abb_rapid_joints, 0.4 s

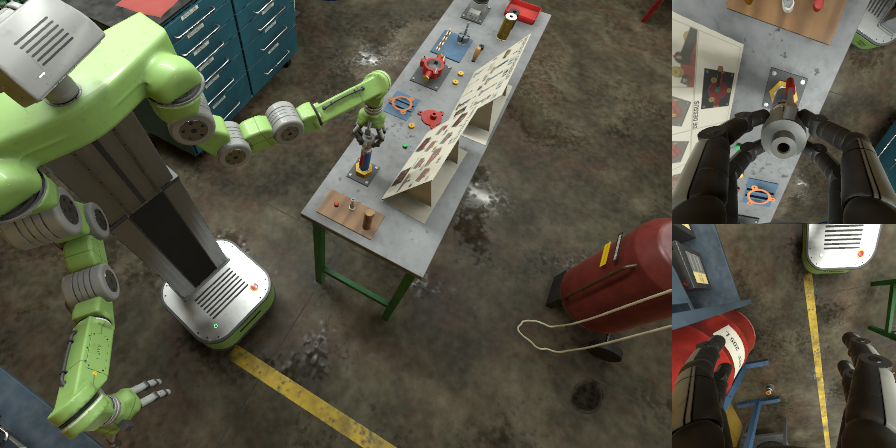R joints 27 -23 94 44 114 155 -4, 434 -377 215, 0 0 -100, 0 100 0, 126, tips 18 -74 147, 18 74 147, -18 74 147, -18 -74 147. L joints 65 27 58 20 48 -131 9, 319 698 199, 0 0 -100, -90 -43 0, 29, tips 20 22 146, 18 -23 146, -18 -22 145, -18 22 145. Torso joints 757. Base. Camera 794 -93 1261, -28 37 -88, 76 65 3
T_ROB_R: MoveAbsJ [27.1,-22.9,94.0,44.5,113.5,155.4,-3.6], vmax, fine, tool0;
T_ROB_R: g_MoveTo 126.1;
T_ROB_R: Set_thumb [18.4,-73.8,146.7];
T_ROB_R: Set_index [18.4,73.6,146.7];
T_ROB_R: Set_middle [-18.4,73.6,146.7];
T_ROB_R: Set_ring [-18.4,-73.6,146.7];
T_ROB_L: MoveAbsJ [64.6,27.0,57.5,19.6,47.6,-130.8,8.7], vmax, fine, tool0;
T_ROB_L: g_MoveTo 29.2;
T_ROB_L: Set_thumb [19.7,21.8,145.8];
T_ROB_L: Set_index [18.4,-23.4,145.8];
T_ROB_L: Set_middle [-18.4,-22.4,145.5];
T_ROB_L: Set_ring [-18.4,22.1,145.5];
Set_torso [756.9];
Set_base [0.0,0.0,0.0];

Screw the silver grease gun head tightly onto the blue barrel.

T_ROB_L: MoveAbsJ [64.5,27.3,56.9,19.0,48.2,-130.5,8.8], vmax, fine, tool0;
T_ROB_L: g_MoveTo 14.5;
T_ROB_L: Set_thumb [18.4,-4.3,133.9];
T_ROB_L: Set_index [20.4,14.6,126.8];
T_ROB_L: Set_middle [-16.4,13.6,127.5];
T_ROB_L: Set_ring [-16.4,-13.9,127.5];
Set_base [0.1,-0.2,0.0];
